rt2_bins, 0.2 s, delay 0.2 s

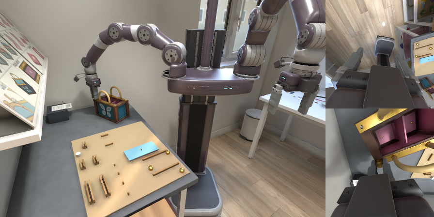R -103 -679 141, 1 0 -100, 71 70 1, 20. L 426 163 325, 0 0 -100, 0 -100 0, 94. Base. Camera 923 -259 578, -89 2 -45, 1 100 1

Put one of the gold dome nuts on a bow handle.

0 128 128 128 128 127 125 160 128 128 128 128 128 128 0 128 128 128
